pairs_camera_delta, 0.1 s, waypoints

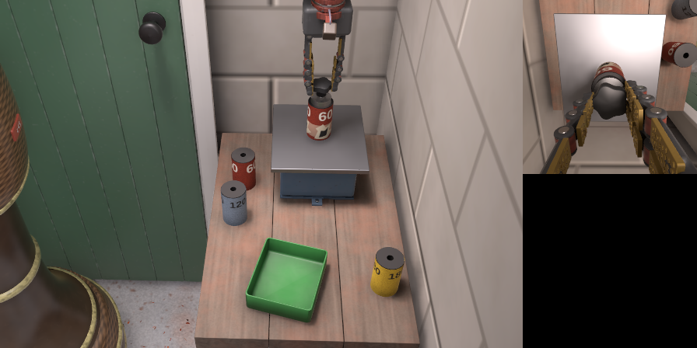R 127 -194 1223, 1 72 70, -100 2 0, 38. Camera 976, -1 -72 -69

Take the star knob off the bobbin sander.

position x=-2 y=-1 z=-1 rotation rx=-1.0 ry=-20.4 rz=-20.3 grip=-11
